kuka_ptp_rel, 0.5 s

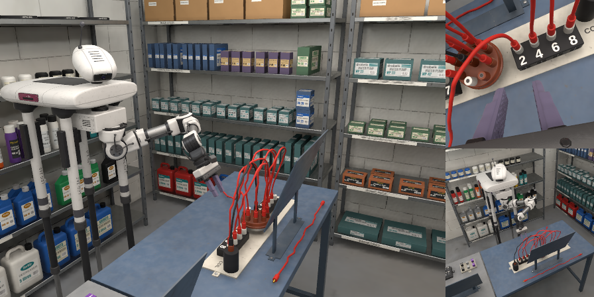R joints -51 104 86 109 -77 -75 -53, 820 -37 201, 52 2 -85, -14 -98 -11, 32. Torso joints 676. Base. Camera 1479 -1237 835, -45 84 -31, 88 47 -1

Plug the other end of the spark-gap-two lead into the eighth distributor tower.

PTP_REL {A1 -6.73, A2 2.85, A3 -3.46, A4 -6.17, A5 -17.07, A6 -13.57, A7 23.44}
SET_torso({t1 0.9})
